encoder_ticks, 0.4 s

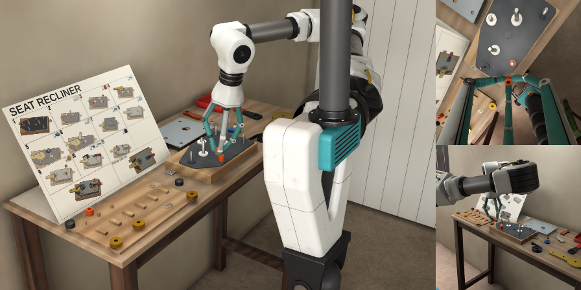R joints 129 65 -114 129 -83 82 56, 405 -217 88, 15 0 -99, -98 -9 -15, 12, tips 0 -12 199, 11 7 199, -10 6 199. Torso joints 278. Base. Camera -307 791 708, 52 -73 -44, -81 -58 1
3519,2789,748,3517,1102,2986,2686,12,0,-12,199,11,7,199,-10,6,199,278,0,0,2048

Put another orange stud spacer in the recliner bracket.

3526,2901,720,3336,1146,3116,2403,0,0,1,194,-4,-3,192,6,-5,191,277,0,0,2048
